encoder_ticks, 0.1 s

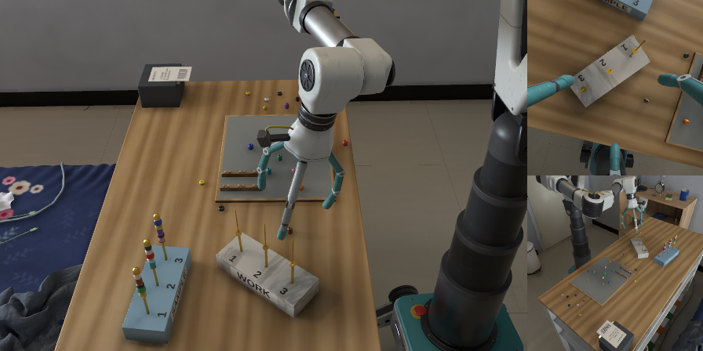R joints 79 14 -94 118 67 -95 -146, 460 91 987, 20 -4 -98, -33 -94 -2, 129, tips 0 -69 200, 62 36 200, -62 36 199. Torso joints 459. Base. Camera 552 836 1729, -4 -75 -66, -100 9 -4
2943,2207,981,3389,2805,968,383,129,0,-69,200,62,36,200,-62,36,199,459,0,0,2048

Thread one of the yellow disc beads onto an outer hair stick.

2927,2264,991,3377,2802,978,431,109,0,-57,200,52,30,200,-52,30,199,459,0,0,2048
